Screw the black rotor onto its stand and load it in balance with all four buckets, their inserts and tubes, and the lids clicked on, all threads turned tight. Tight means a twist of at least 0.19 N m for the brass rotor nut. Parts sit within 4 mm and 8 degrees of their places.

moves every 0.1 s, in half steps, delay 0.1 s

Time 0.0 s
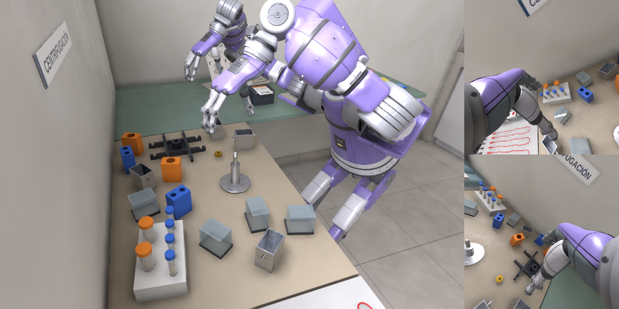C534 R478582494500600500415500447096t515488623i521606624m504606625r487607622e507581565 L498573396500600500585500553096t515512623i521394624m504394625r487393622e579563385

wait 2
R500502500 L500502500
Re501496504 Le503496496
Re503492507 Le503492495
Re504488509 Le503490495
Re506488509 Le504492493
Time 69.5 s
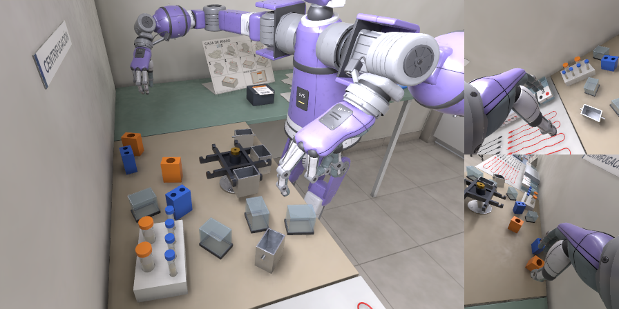C534 R421599512500600500489500401051t515514624i524580625m507580626r490540566e484550574 L532579348500600500597500525081t515502624i524408626m506404625r490459566e626548367

L485592534500558500500t500494500i500504500m500510500
L484602539500554502500t500494500i500503500m500505500
L483608541500550500500m501500500
L483608541500546500500t500484499i499508499m500505499r500500498
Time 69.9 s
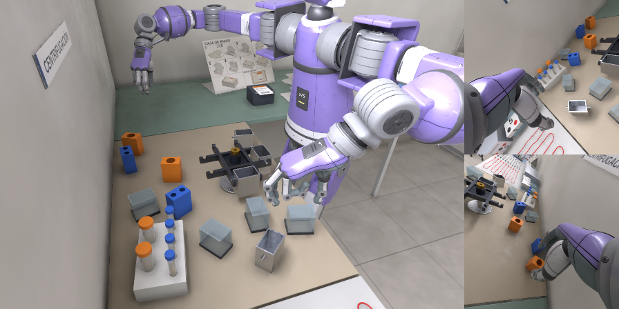C534 R421599512500600500489500401051t515514624i524580625m507580626r490540566e484550574 L529599355500600500599500484062t515493624i524415626m506415625r490459566e623550365

L481606541500540500500t500499500i500501500m500502500r500501500
L484606539500536500500
L484604539500532500500r500500501e452518484
L487592532500524502500e456516487
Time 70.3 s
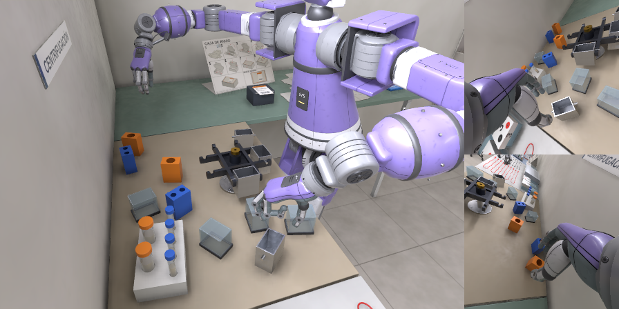C534 R421600512500600500489500401051t515514624i524580625m507580626r490540566e484550574 L525621364501600500590499457057t515489624i524417626m506417625r490460566e614554362

L489576522500518502500
L495554513500510500500
L499530504
R500500500 L500518502
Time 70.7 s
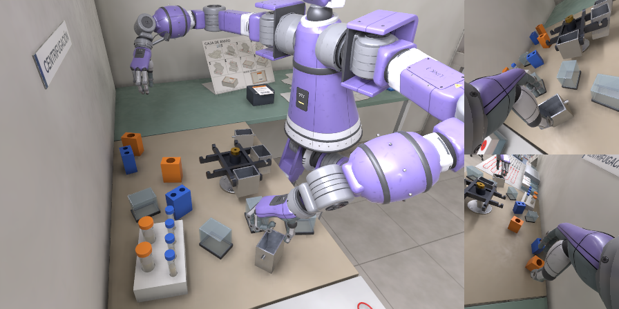C534 R421599512500600500489500401051t515514624i524580625m507580626r490540566e484550574 L523636368500600500585500447059t515491624i524417626m506417625r490460566e608557360

L500508500
hold
hold
hold
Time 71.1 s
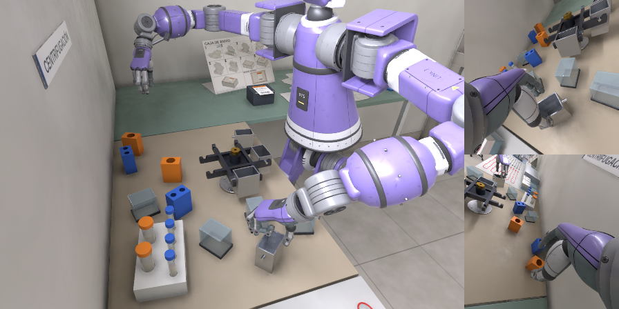C534 R421599512500600500489500401051t515514624i524580625m507580626r490540566e483550574 L523637368500600500585500447059t515491624i524417626m506417625r490460566e607557360

hold
hold
hold
hold
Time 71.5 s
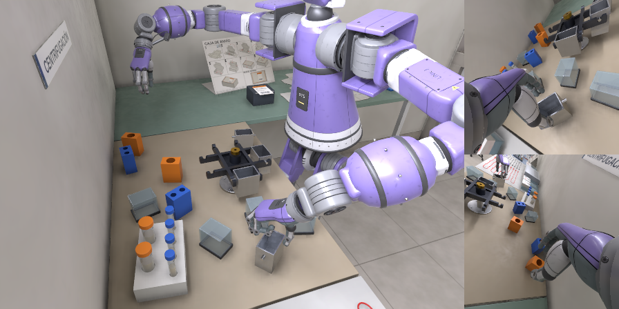C534 R421599512500600500489500401051t515514624i524580625m507580626r490540566e483550574 L523637368500600500585500447059t515491624i524417626m506417625r490460566e608557360

hold
hold
hold
hold
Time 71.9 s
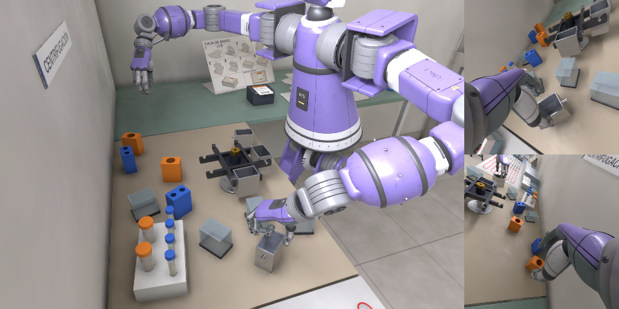C534 R421599512500600500489500401051t515514624i524580625m507580626r490540566e483550574 L523637368500600500585500447059t515491624i524417626m506417625r490460566e608557360

L500506500
L500514500500502500500
L500524500
L500528500t500496500i500503500m500503500
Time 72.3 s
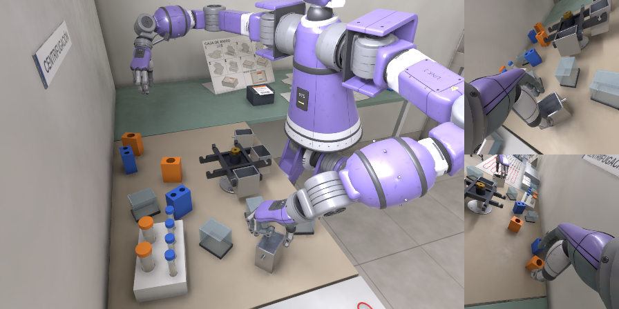C534 R421599512500600500489500401051t515514624i524580625m507580626r490540566e483550574 L523639368500600500584500446059t515491624i524417626m506417625r490460566e607559360

L500526500t500494500i500505500m500505500
L500520500t500494500m500505500
L500510500t500495500i500505500m500505500
Lt500496500i500505500m500505500
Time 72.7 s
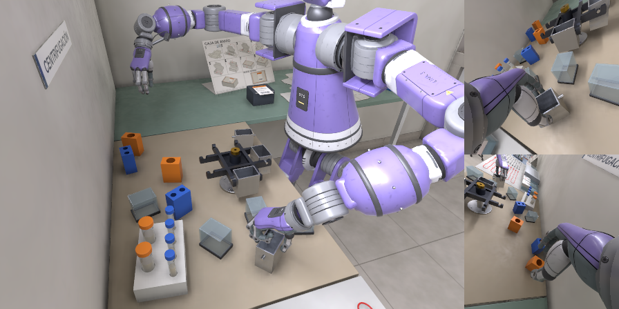C534 R421599512500600500489500401051t515514624i524580625m507580626r490540566e483550574 L523644368500600500584500446049t515485624i524421626m506421625r490460566e605560360

Lt500496500i500505500m500505500
Lt500497500i500502500m500501500
Lt501488498i499505499m500504498r500500498
Lt501480496i499508498m500508497r500500497
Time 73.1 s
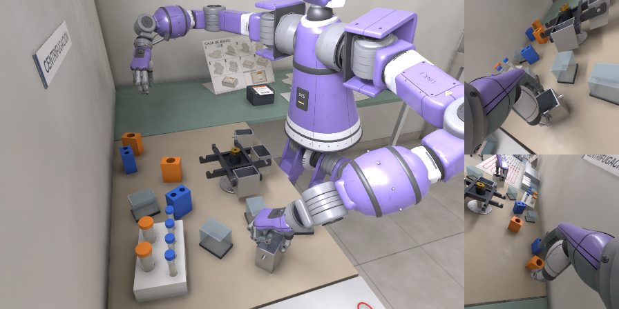C534 R421599512500600500489500401051t515514624i524580625m507580626r490540566e483550574 L523644368500600500584500446045t515484625i524424626m506424626r490460566e605560360

Lt501478495i499510498m500509497
Lt501478495i499512498m500511497r500500497
Lr500500497
hold
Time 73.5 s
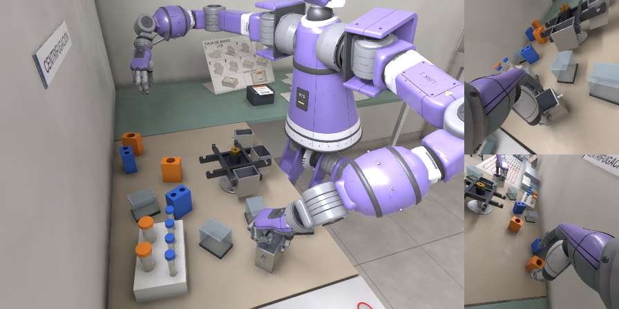C534 R421599512500600500489500401051t515514624i524580625m507580626r490540566e483550574 L523644368500600500584500446042t515482624i524424625m506424625r490460562e605560360

Lr500500497
hold
hold
Lt502478496r500499498
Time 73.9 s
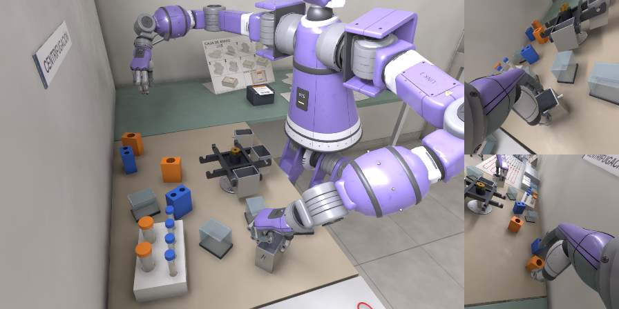C534 R421599512500600500489500401051t515514624i524580625m507580626r490540566e483550574 L523644368500600500584500446042t515482624i524425625m506424625r490460559e605560360

hold
hold
Lr500499498
hold
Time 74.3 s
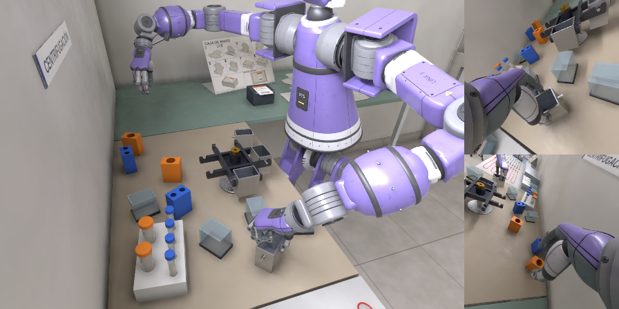C534 R421599512500600500489500401051t515514624i524580625m507580626r490540566e483550574 L523644368500600500584500446042t515482624i524425625m506424625r490459557e605560360

hold
hold
hold
L500496500
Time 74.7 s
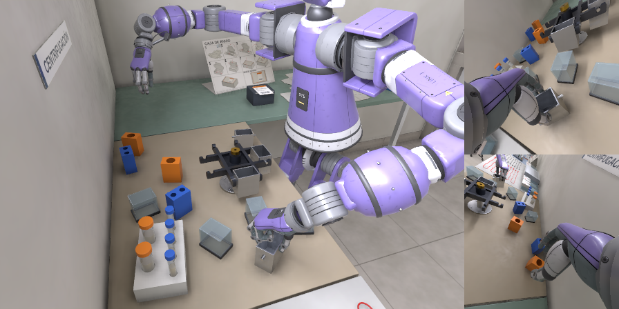C534 R421599512500600500489500401051t515514624i524580625m507580626r490540566e483550574 L523644368500600500584500446042t515482624i524425625m506424625r490458556e605560360

L499484504
L494468507500498502500
L488444520500492502500
L481422533498488502500
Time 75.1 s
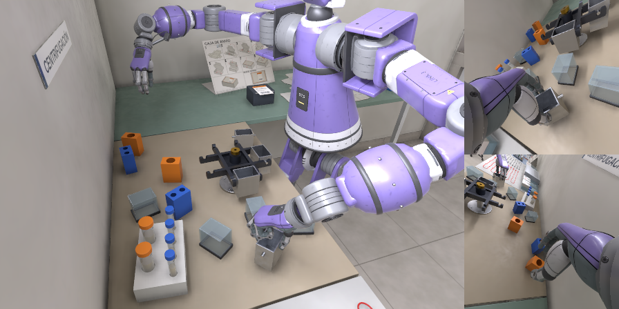C534 R421599512500600500489500401051t515514624i524580625m507580626r490540566e483550574 L522640369500600500585500447042t515482624i524425625m506424625r490458556e607558360

L472416547498484502500
L465420558498480502500
L459434569498474502500
L455448577498472502500t503478495m499511498r499499500e461484492
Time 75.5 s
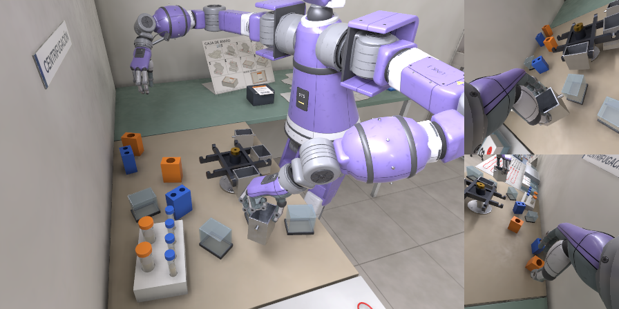C534 R421599512500600500489500401051t515514624i524580625m507580626r490540566e483550574 L516623380499600497591500459042t515482624i524425625m506424625r490458556e607554360

L452458584498470500500
L449464587496468501500
L446468591495466503500
L447470589495466503500
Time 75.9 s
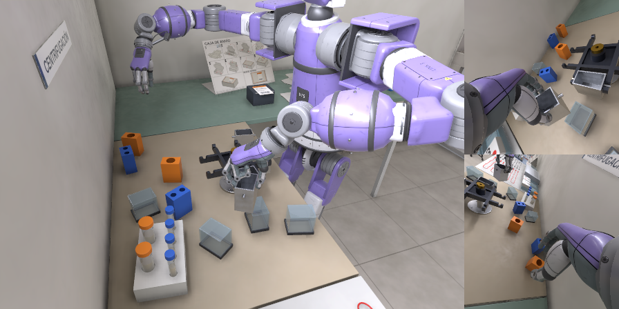C534 R421600512500600500489500401051t515514624i524580625m507580626r490540566e483550574 L506615397499600494598499479042t516482624i524425625m506425625r489457556e591553358

L444476591498466502500e366504515
L444484594498466502500e353504531
L443492596496466501500e345508547
L445500595496466499500e350512565
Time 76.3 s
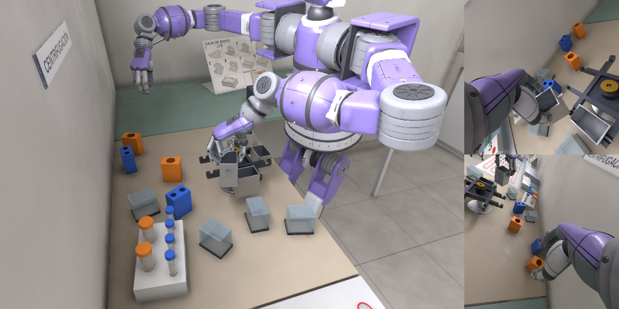C534 R421599512500600500489500401051t515514624i524580625m507580626r490540566e483550574 L494611416500600491600500504042t516482624i524425625m506425625r489457556e561554363

L446502593496468499500e359514581
L449502587494470499500e377512591
L459508571496474499500t500478495m500510497e408514581
L471514551498482500500e440514561
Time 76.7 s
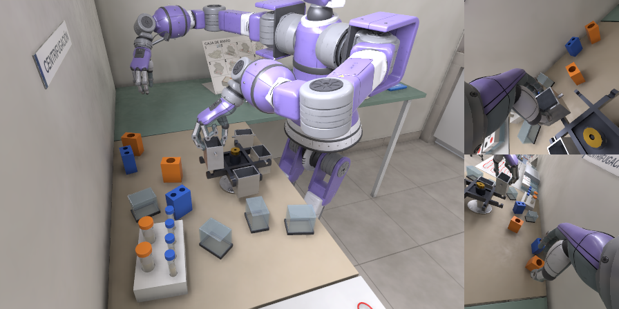C534 R421599512500600500489500401051t515514624i524580625m507580626r490540566e484550574 L483611435504599488596500527042t516482625i524424625m506425625r489457556e535557380

L486518526498492500500
L496512507
L500506500500500502500
hold
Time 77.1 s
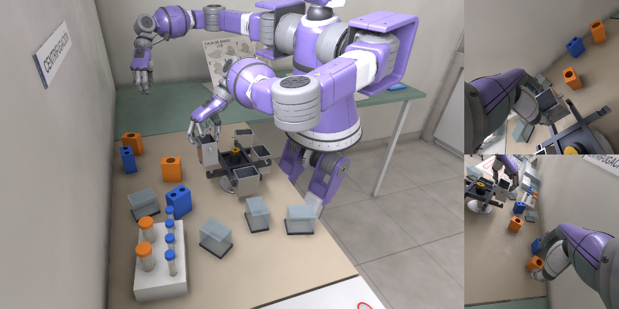C534 R421599512500600500489500401051t515514624i524580625m507580626r490540566e483550574 L480614440504599487595500532042t516482624i524425625m506425625r489457556e531559385

hold
hold
hold
hold
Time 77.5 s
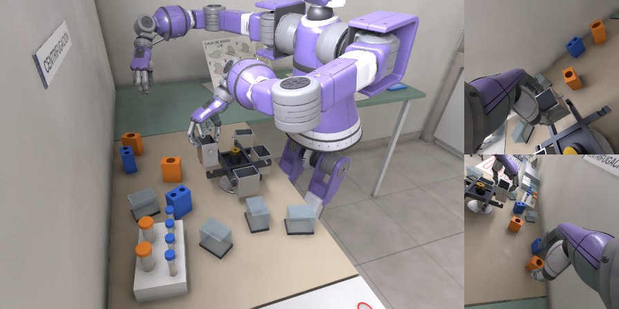C534 R421599512500600500489500401051t515514624i524580625m507580626r490540566e483550574 L480614440504599487595501532042t515482624i524425625m506425625r489457556e531559384

hold
hold
hold
hold
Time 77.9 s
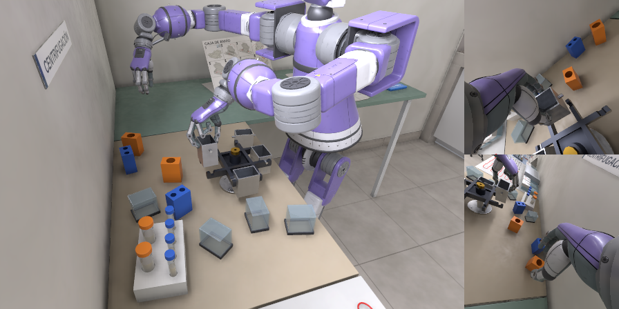C534 R421599512500600500489500401051t515514624i524580625m507580626r490540566e483550574 L480615440504599487595500532042t515482624i524425625m506425625r489457556e531559384

hold
hold
hold
hold
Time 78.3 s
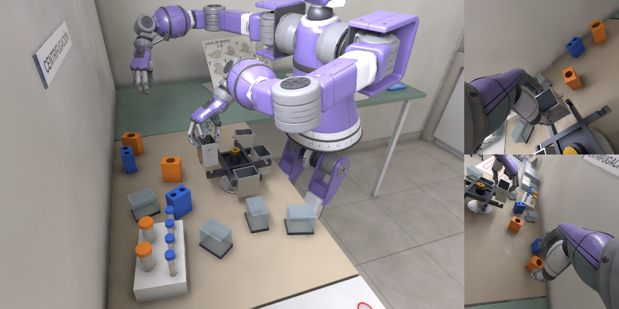C534 R421599512500600500489500401051t515514624i524580625m507580626r490540566e483550574 L480615440504599487595500532042t515482624i524425625m506425625r489457556e531559384

hold
hold
hold
L500502500498500498500
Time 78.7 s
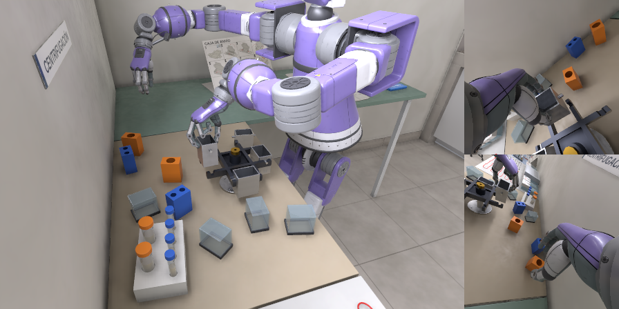C534 R421599512500600500489500401051t515514624i524580625m507580626r490540566e483550574 L480614440504599487595500532042t515482624i524425625m506425625r489457556e531559384

L500506502497500495500
L500512502
L500516502
L500512502
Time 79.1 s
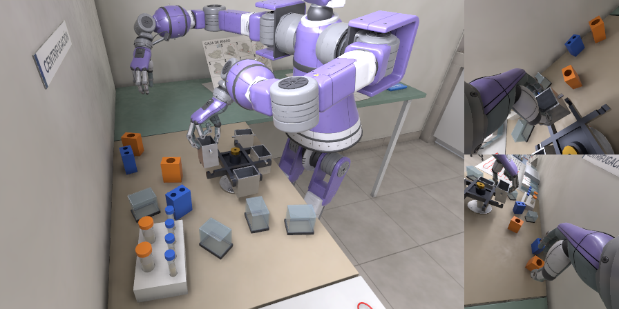C534 R421599512500600500489500401051t515514624i524580625m507580626r490540566e483550574 L480616440506599486595499532042t515482624i524425625m506425625r489457556e531560385

L500506502504500503500
L501506496513500505500
L505512487521500506500
L506522483517500506500
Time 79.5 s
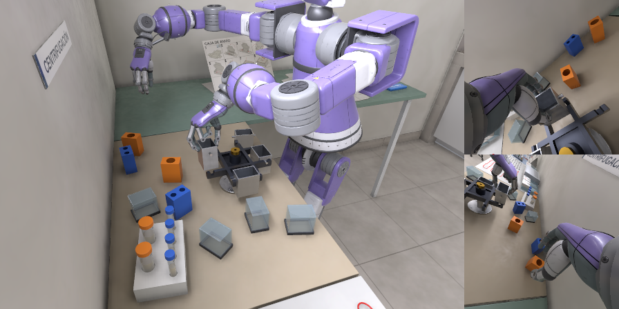C534 R421599512500600500489500401051t515514624i524580625m507580626r490540566e483550574 L480619440504600491595499532042t515482624i524425625m506425625r489457556e535563382

L504532489509500504500
L501538496
L498538500502500500500e506516501
L500540500e504516503
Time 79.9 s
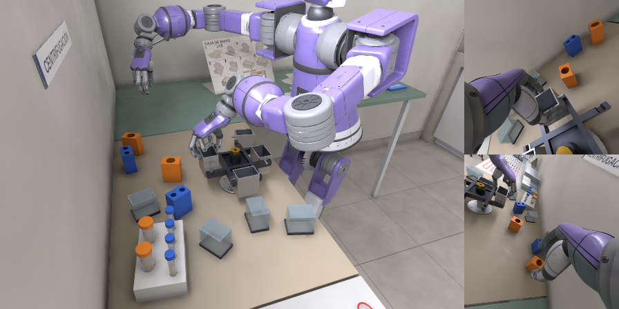C534 R421599512500600500489500401051t515514624i524580625m507580626r490540566e483550574 L480625438502600498595499532042t515482624i524425625m506425625r489457556e538568380

L502538500e504518503
L502532498e502518502
L500522500e502512502
hold
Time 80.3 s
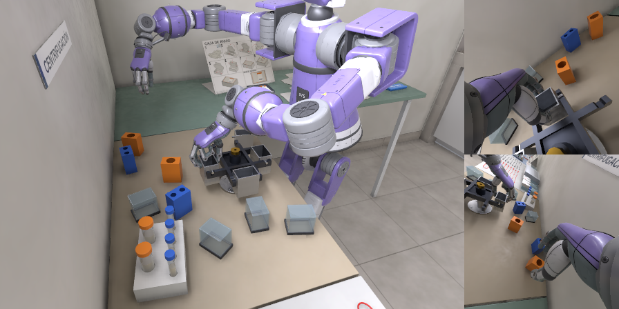C534 R421600512500600500489500401051t515514624i524580625m507580626r490540566e483550574 L481633438502600498595499532042t515482624i524425625m506425625r489457556e539571380

L500502500
hold
hold
hold
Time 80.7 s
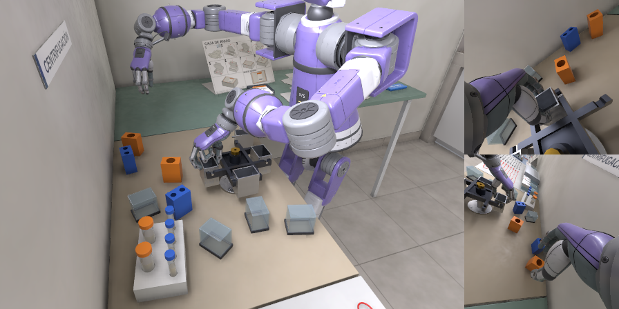C534 R421599512500600500489500401051t515514624i524580625m507580626r490540566e483550574 L481634438502600498595499532042t515482624i524425625m506425625r489457556e539571381

Lt500485497i500507499m500507498
L500500500t500497500i500502500m500502500
L500498500t500501500i500499500m500499500
L500494500t500501500i500498500m500499500
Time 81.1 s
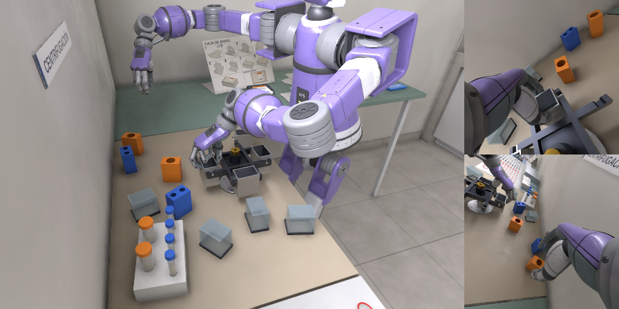C534 R421599512500600500489500401051t515514624i524580625m507580626r490540566e483550574 L481634438502600498595499532044t515483625i524424626m506424626r489457556e539571381

L502482502500502500500t500501500i500498500m500498500
L503468507500506500500m500499500
L511454525500520500500t500505500i500496500m500496500
L523452546500536500500t500506500i500494500m500494500r500502505
